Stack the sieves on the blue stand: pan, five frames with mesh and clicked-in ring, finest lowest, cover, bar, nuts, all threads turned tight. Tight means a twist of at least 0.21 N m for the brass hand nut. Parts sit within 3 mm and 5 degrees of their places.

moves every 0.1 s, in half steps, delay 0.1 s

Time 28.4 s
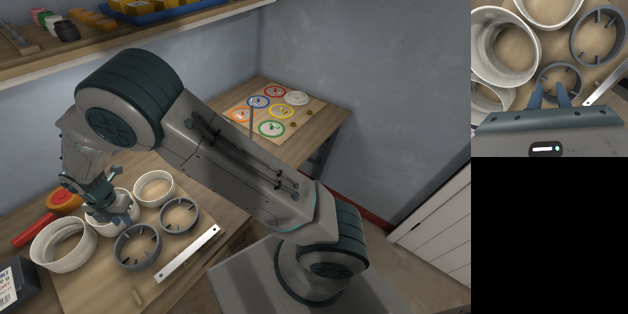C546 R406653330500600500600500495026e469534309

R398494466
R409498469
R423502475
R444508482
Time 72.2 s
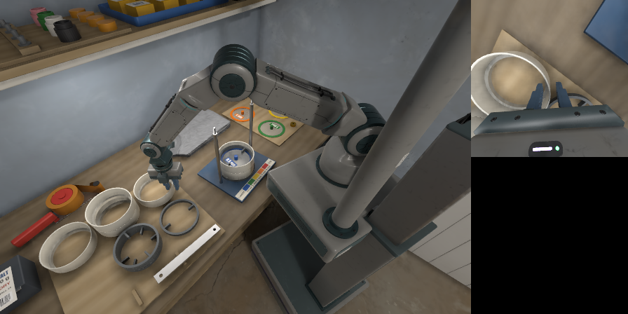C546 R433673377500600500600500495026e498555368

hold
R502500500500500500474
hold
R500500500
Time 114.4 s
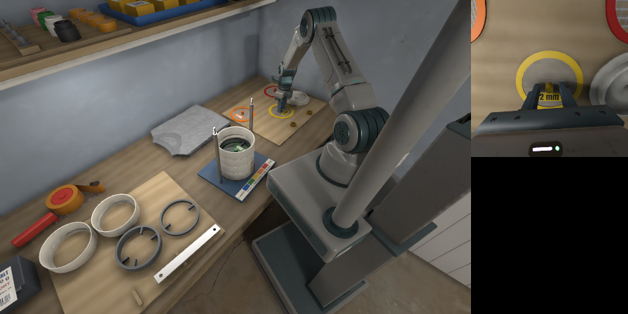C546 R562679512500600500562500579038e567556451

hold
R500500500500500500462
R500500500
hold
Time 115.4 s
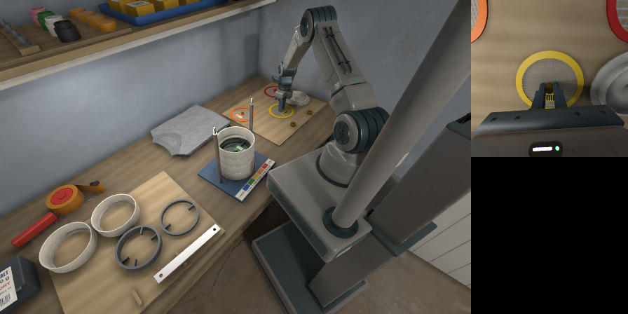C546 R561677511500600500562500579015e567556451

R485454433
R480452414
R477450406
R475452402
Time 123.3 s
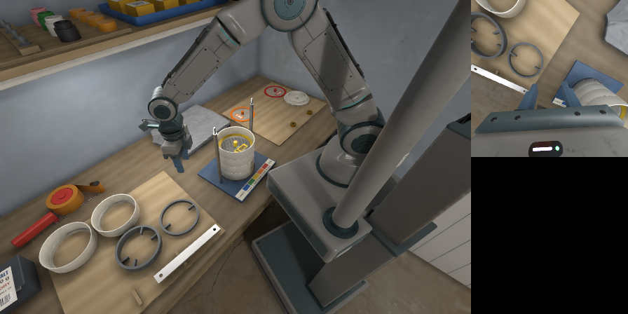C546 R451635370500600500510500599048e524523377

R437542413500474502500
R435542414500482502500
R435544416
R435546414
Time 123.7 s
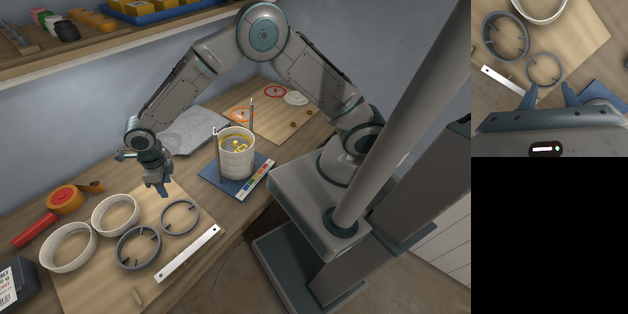C546 R438643352501600500494500600048e511535370

R437550416
R437552416500498502500
R440556423
R445558428
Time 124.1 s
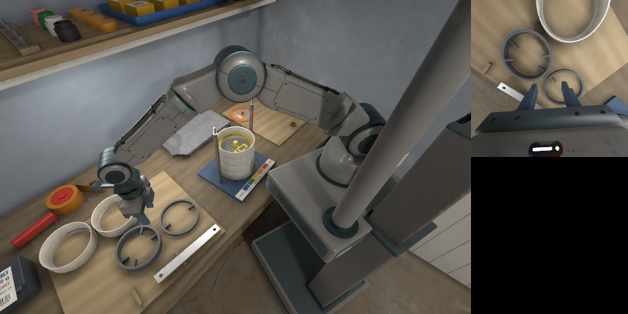C546 R425654335501600500493500600048e500551360

R454556439
R463552450
R474544466
R486536482
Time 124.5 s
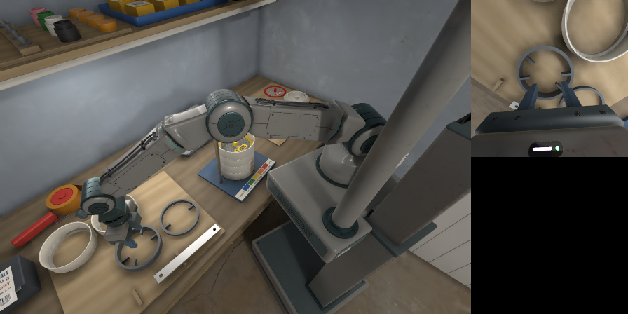C546 R416665323500600500493500600048e493570350

R495522491
R498510498
hold
hold
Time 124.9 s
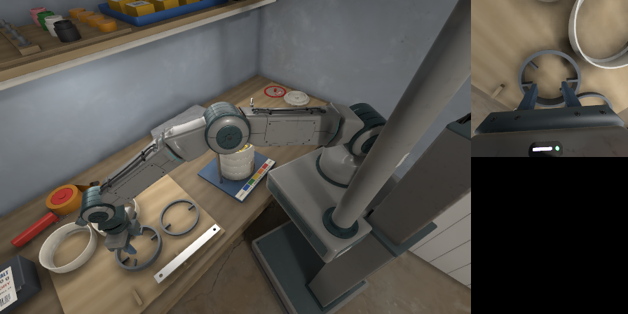C546 R415669321500600500493500600048e492577348

R500512502
R500524502500498500500
R500528500
R500520500500498500500
R500516500
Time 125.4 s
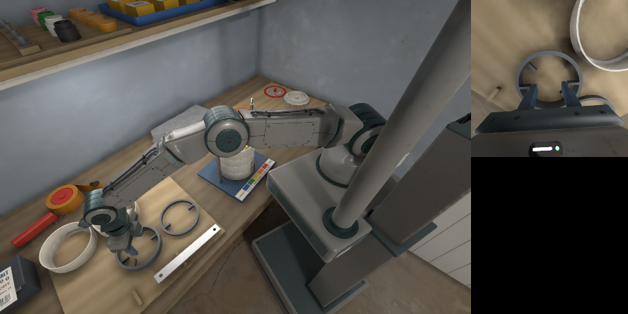C546 R415673322500600500492500600048e492579348

R502516500
R500514500
R500508500500500500528
R500502500
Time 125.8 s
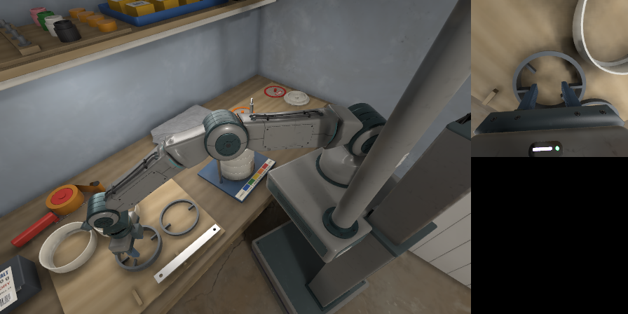C546 R415676321500600500492500600048e491582348

R502498500
hold
hold
hold
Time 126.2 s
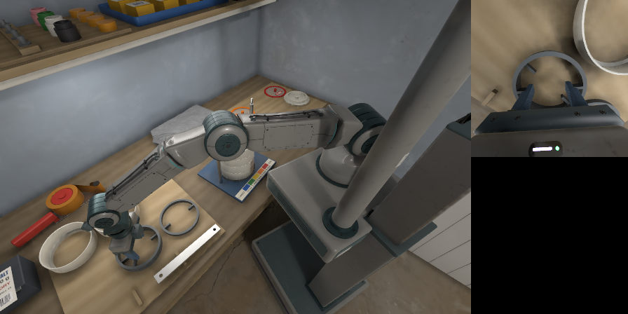C546 R415676321500600500492500600063e491582348

hold
R500498500
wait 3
R506480503
R515460508
R534440519500504500500
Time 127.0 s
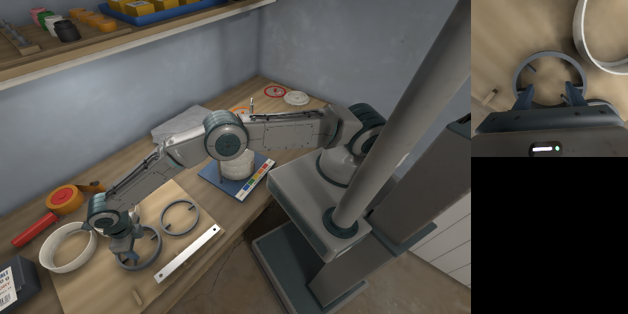C546 R415675322500600500492500600063e491581348

R554436530500510500500
R571430538500514500500
R583430544500516500500
R590432549500518500500
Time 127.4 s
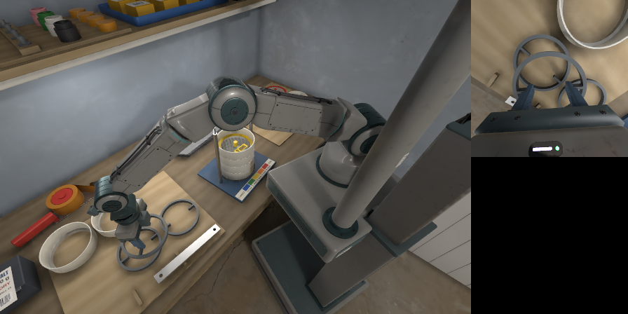C546 R425663327500600500497500600063e497560353

R594438549500520498500
R596444550500522498500
R598448550500522498500
R600454550500522498500
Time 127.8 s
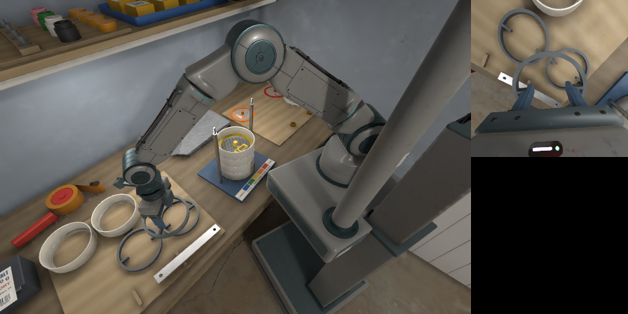C546 R443650336499600500511500599063e509537359

R602460551500524498500
R604466553500524498500
R603470555500524498500
R603472559500524498500
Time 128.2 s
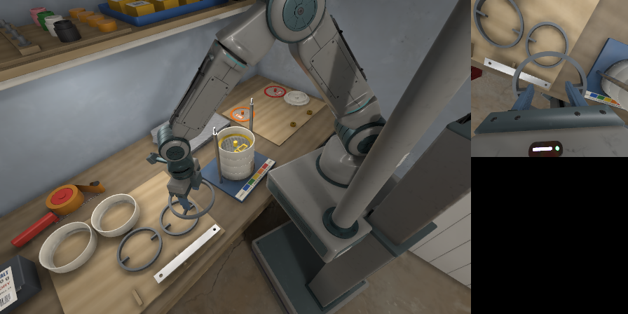C546 R464642346500600500527500596063e525521363

R601474560500524498500
R598474564500522500500
R594470568500522500500
R587466575500522498500
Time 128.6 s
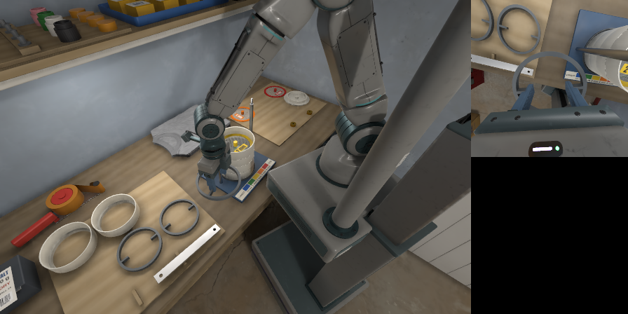C546 R484637358500600499542501591063e541511367

R579464582500520498500
R568464590500518498500
R555464597500518498500
R532470605502514498500
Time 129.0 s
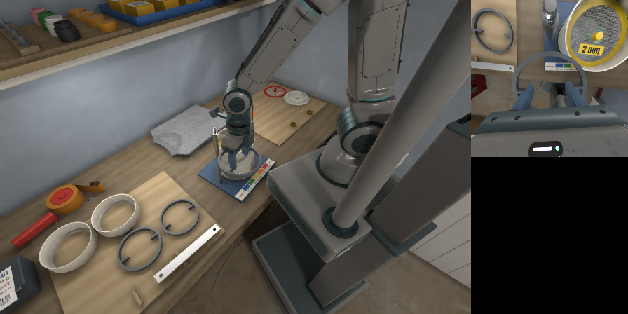C546 R501630375500600499555501584063e559504371

R507480610502512500500
R479498606500506500500
R463514594
R455530575e431524533
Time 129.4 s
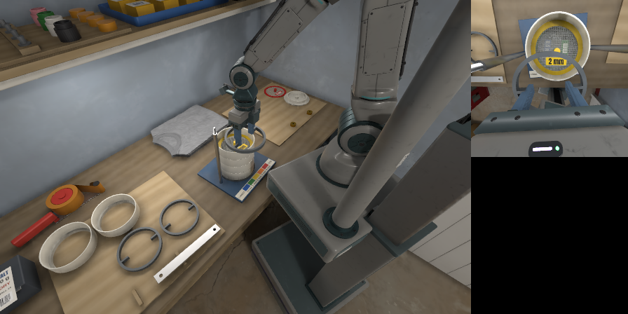C546 R504625396499600500562501579063e562504375

R460538553
R474538529
R486532514
R495518503
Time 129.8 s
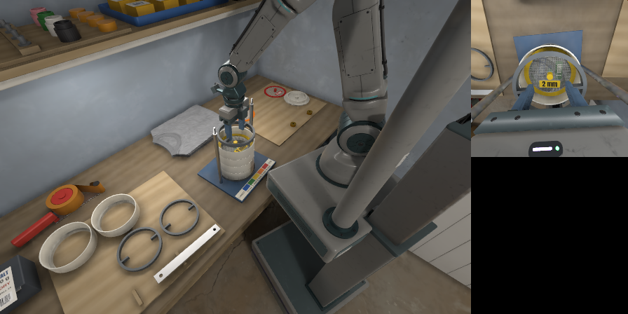C546 R496632408500600499562500579063e549509381

hold
hold
hold
hold
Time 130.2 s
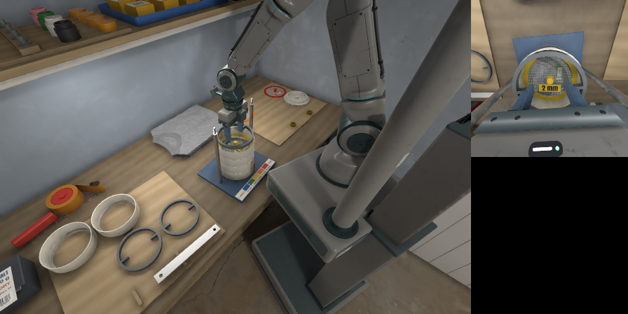C546 R495635408500600500562500579063e547510382

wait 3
R500506502
R500510502
R500512500
R500512500
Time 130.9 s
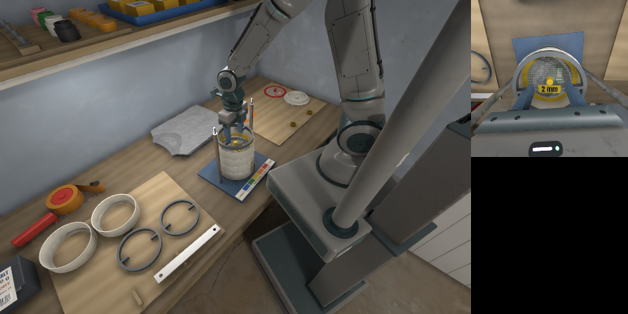C546 R495636408500600500562500579063e547510382

R500512500
R500512500
hold
hold
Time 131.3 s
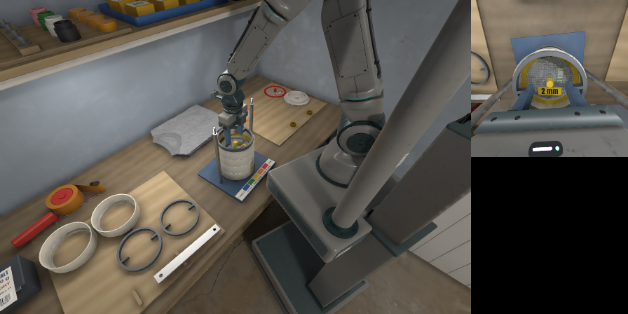C546 R495638408500600500562500579063e545511383

R502500500
hold
hold
R500512500
R500524500
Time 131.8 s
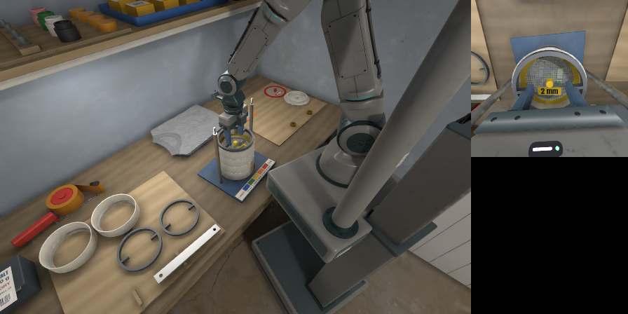C546 R496639408500600500562500579063e545511383

R500528500
R498524500
R500518500
R500514500
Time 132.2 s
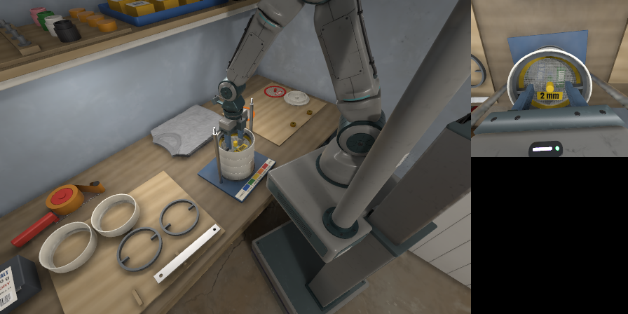C546 R495644408500600500562500579063e541513385

R500514500
R502516500
R502520500
R502524500
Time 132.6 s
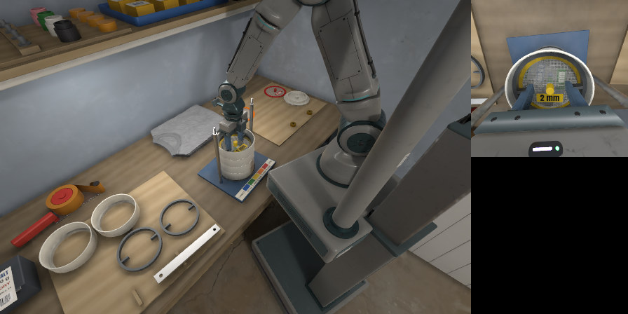C546 R495646408500600500562500579063e539514386

R500524500
R500522500
R502514500
R504504501
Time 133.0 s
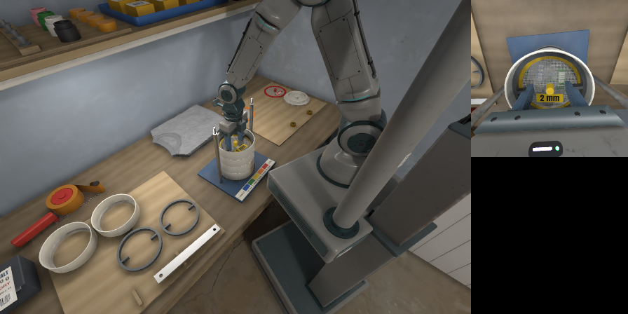C546 R495646408500600500562500579063e539514386

R504500501
R504500501500500500490
R502500500500500500490
R500500500500500500495
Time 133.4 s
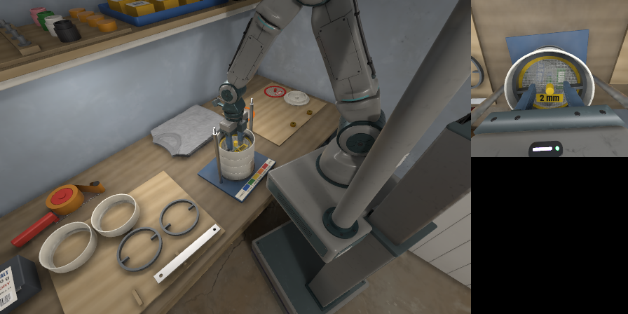C546 R496646408500600500562500579053e540514386

hold
hold
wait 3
R500480500
R500458500
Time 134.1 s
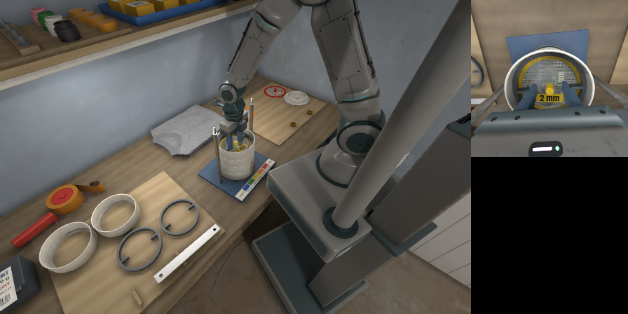C546 R496646408500600500562500579050e540514386

R494434503500502500500
R481424505500504500500
R449430507500510500500
R421446503500518500476
